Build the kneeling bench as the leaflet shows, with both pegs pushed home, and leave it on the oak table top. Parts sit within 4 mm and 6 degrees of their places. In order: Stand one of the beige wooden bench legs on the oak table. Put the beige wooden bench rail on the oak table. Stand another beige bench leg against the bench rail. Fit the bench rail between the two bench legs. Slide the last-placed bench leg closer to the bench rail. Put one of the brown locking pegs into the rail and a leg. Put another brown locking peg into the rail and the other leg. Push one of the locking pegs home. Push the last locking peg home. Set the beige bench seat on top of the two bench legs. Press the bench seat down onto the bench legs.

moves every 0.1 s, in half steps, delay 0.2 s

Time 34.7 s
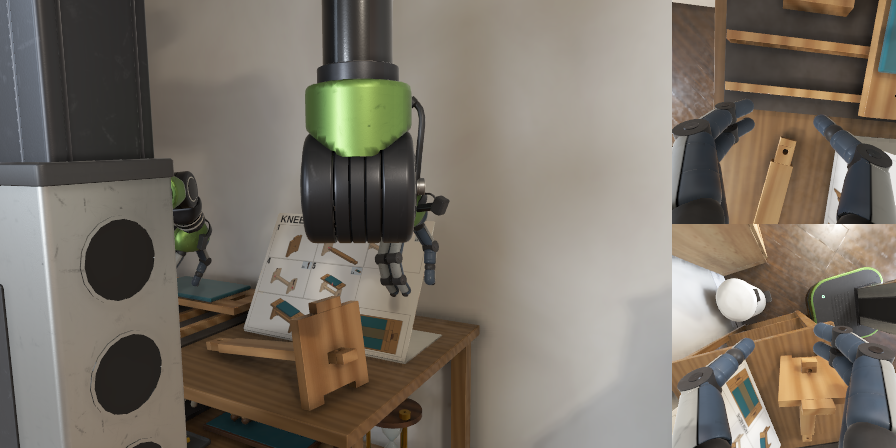C508 R530558473513599489433500426065t500458646i512540646m488540647e503513383 L414577553472594518553500585066t500542645i512459646m488460646e409513445

B500558499
B500562499
B499565499
B499567499
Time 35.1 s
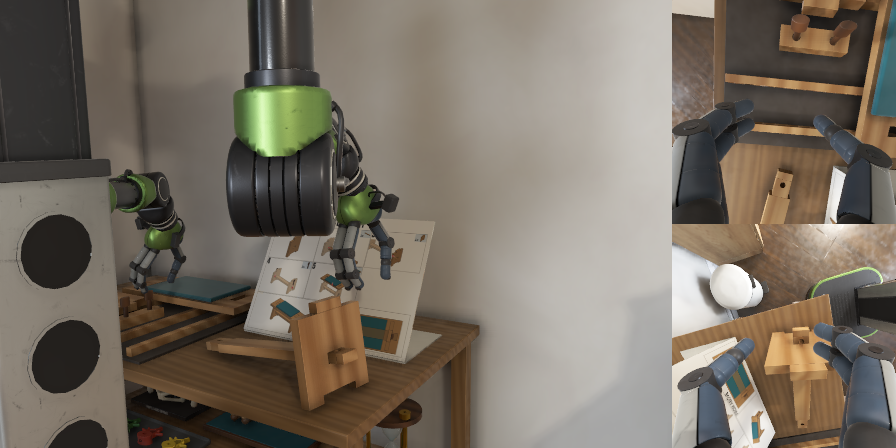C508 R511558485513598489433500426065t500458646i512540646m488540647e483513395 L395577565472594517553500585066t500542645i512459646m488460646e390513457

B499567499
B500565499
B499561499
B500556499
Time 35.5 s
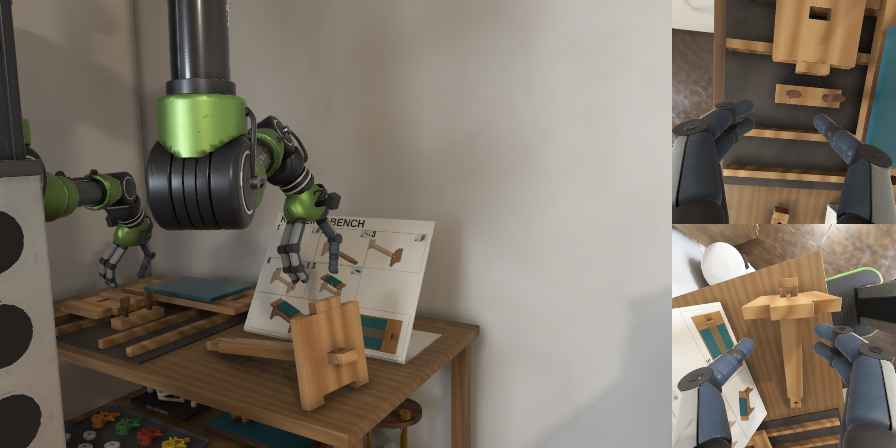C508 R487558499513598488432500426065t500458646i512540646m488540647e460513409 L372577580472594518553500585066t500542645i512459646m488460646e366513471

B500550499
B500542499
B499533499
B499524500
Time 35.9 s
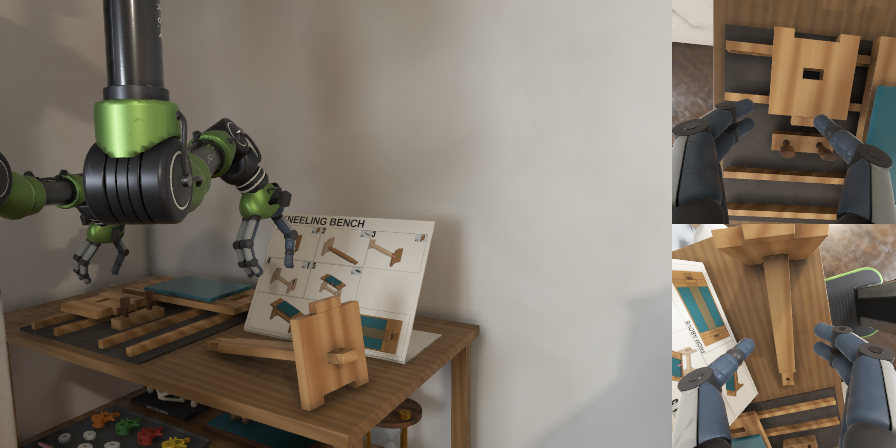C508 R468558511513598488432500426065t500458646i512540646m488540647e442513419 L353577592472595517554500584066t500542645i512459646m488460646e349513483

B500514500
hold
hold
hold
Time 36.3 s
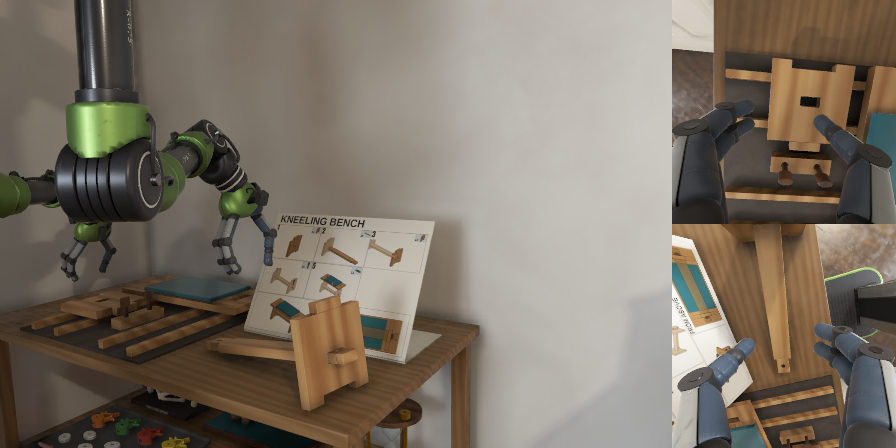C508 R461558515513598488432500426065t500458646i512540646m488540647e436513423 L345577596472595517554500584066t500542645i512459646m488460646e343513486

hold
hold
hold
hold
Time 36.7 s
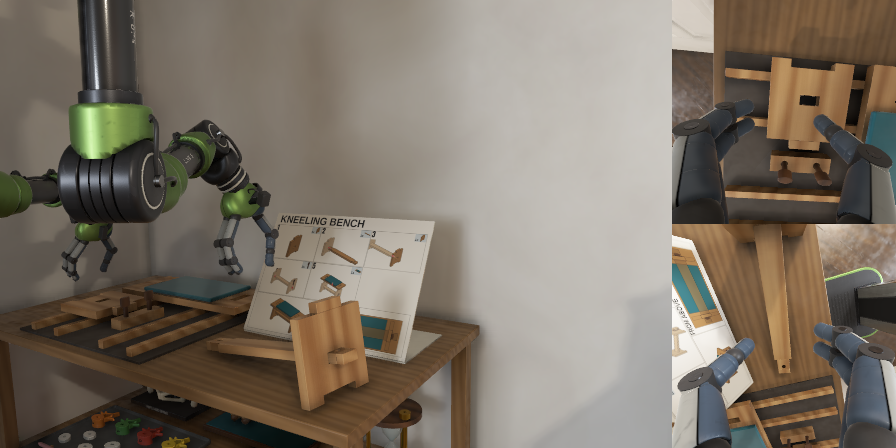C508 R462558515513598488432500427065t500458646i512540646m488540647e436513423 L346577596472594518554500584066t500542645i512459646m488460646e343513486

hold
hold
hold
R500506497e500508500 L500506497e500508500
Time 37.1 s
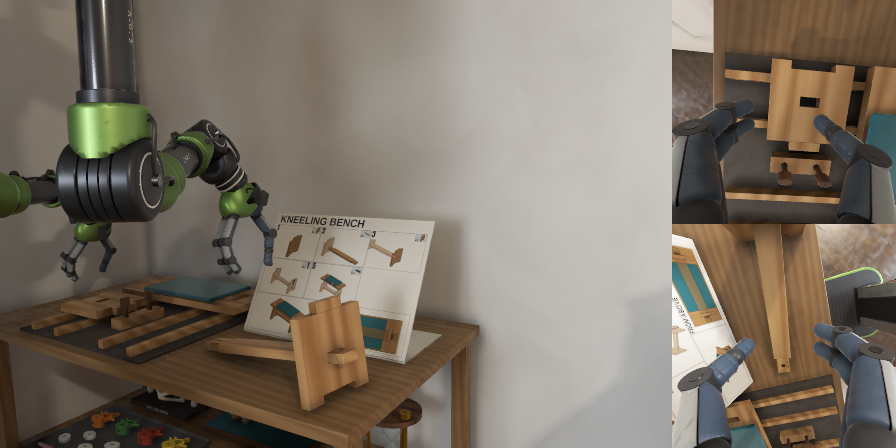C508 R461558515513598488432500427065t500458646i512540646m488540647e436513423 L346577596472594518554500584066t500542645i512459646m488460646e343513486

R498522499e500524500 L498522499e500524500
R498542499e500540500 L498542499e500540500
R498556499e500552500 L498554499e500552500
R501558498e500556500 L501558498e500556500
